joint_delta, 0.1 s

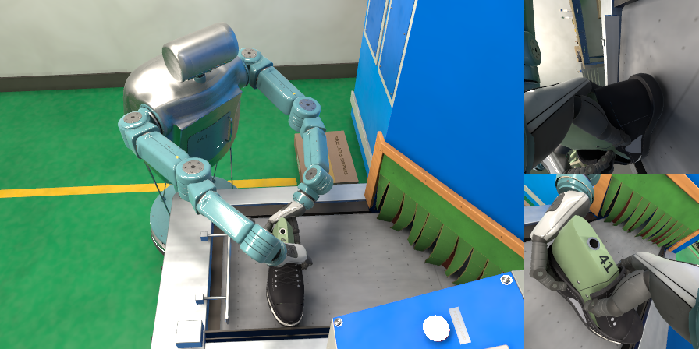R joints 115 10 -97 8 126 -85 -55, 725 -215 104, -22 -2 -98, 55 82 -14, 60, tips 33 6 123, 23 83 125, 5 80 124. L joints 101 -3 -84 46 130 -49 -125, 667 -164 75, 52 -56 -65, 71 70 -3, 69, tips 13 -4 126, 19 -87 125, 3 -88 125. Torso joints 90. Camera 1135 -699 1135, -49 49 -73, 73 69 -3

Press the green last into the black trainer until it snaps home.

R502500499500496508500485t488548489i497472495m499491498 L500483483489487511511485t504459496i501529496m501516497 T499
